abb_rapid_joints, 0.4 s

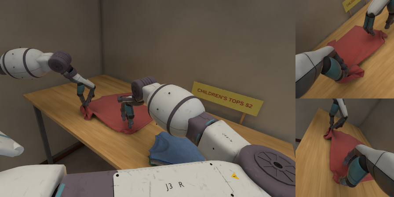R joints 123 54 -85 118 82 -58 13, 681 -98 860, -2 -1 -100, 61 79 -2, 48, tips 21 24 154, 30 92 155, 6 92 155. L joints 115 60 -72 124 70 -76 43, 670 180 878, -11 2 -99, -93 36 11, 0, tips 20 -52 152, 32 -60 154, 6 -64 154. Torso joints 275. Base. Camera 126 -459 1321, 81 38 -44, 47 -88 9
T_ROB_R: MoveAbsJ [122.6,54.5,-85.2,118.5,81.8,-57.5,13.4], vmax, fine, tool0;
T_ROB_R: g_MoveTo 47.8;
T_ROB_R: Set_thumb [21.3,24.0,153.5];
T_ROB_R: Set_index [30.0,91.9,154.6];
T_ROB_R: Set_middle [5.8,92.5,154.8];
T_ROB_L: MoveAbsJ [114.8,60.0,-72.4,124.0,69.7,-75.9,43.1], vmax, fine, tool0;
T_ROB_L: g_MoveTo 0.0;
T_ROB_L: Set_thumb [19.8,-52.0,152.5];
T_ROB_L: Set_index [31.6,-59.9,154.1];
T_ROB_L: Set_middle [6.1,-64.5,154.3];
Set_torso [275.4];
Set_base [0.0,0.0,0.0];

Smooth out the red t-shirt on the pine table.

T_ROB_R: MoveAbsJ [122.2,54.6,-84.6,116.5,90.9,-55.7,-3.0], vmax, fine, tool0;
T_ROB_R: g_MoveTo 47.5;
T_ROB_R: Set_thumb [21.3,23.6,153.4];
T_ROB_R: Set_index [30.0,92.0,154.6];
T_ROB_R: Set_middle [5.9,92.5,155.0];
T_ROB_L: g_MoveTo 0.4;
T_ROB_L: Set_thumb [24.5,-77.9,141.4];
T_ROB_L: Set_index [28.2,-41.3,145.2];
T_ROB_L: Set_middle [6.7,-55.8,149.6];
Set_base [0.2,-0.2,0.0];
